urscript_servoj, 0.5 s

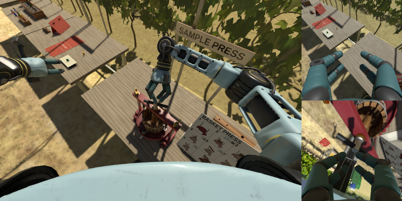R joints 69 22 -73 78 -74 104 -47, 401 -43 378, -57 20 -79, 16 -93 -35, 20, tips 19 -20 128, 19 16 128, -19 16 127, -19 -16 127. L joints 60 98 -63 124 -120 43 -48, 522 400 479, 77 0 -64, 0 -100 0, 40, tips 19 28 131, 19 -28 131, -19 -28 131, -19 28 131. Torso joints 881. Base. Camera 122 -1 825, 52 -3 -86, -5 -100 0
servoj([1.2079, 0.3860, -1.2813, 1.3681, -1.2930, 1.8142, -0.8173]) # right
rq_move(210) # right
set_thumb([0.019, -0.020, 0.128]) # right
set_index([0.019, 0.016, 0.128]) # right
set_middle([-0.019, 0.016, 0.127]) # right
set_ring([-0.019, -0.016, 0.127]) # right
servoj([1.0490, 1.7022, -1.1022, 2.1624, -2.0887, 0.7564, -0.8373]) # left
rq_move(165) # left
set_thumb([0.019, 0.028, 0.131]) # left
set_index([0.019, -0.028, 0.131]) # left
set_middle([-0.019, -0.028, 0.131]) # left
set_ring([-0.019, 0.028, 0.131]) # left
set_torso([0.881])
set_base([0.000, 0.000, 0.0000])

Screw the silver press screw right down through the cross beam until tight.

servoj([1.2844, 0.4121, -1.3817, 1.7071, -1.6287, 1.7442, -1.2944]) # right
rq_move(185) # right
set_thumb([0.019, -0.023, 0.131]) # right
set_index([0.019, 0.024, 0.131]) # right
set_middle([-0.019, 0.024, 0.131]) # right
set_ring([-0.019, -0.023, 0.131]) # right
servoj([1.0493, 1.7013, -1.1017, 2.1632, -2.0894, 0.7580, -0.8364]) # left
rq_move(164) # left
set_thumb([0.019, 0.027, 0.131]) # left
set_base([0.000, 0.000, 0.0001])
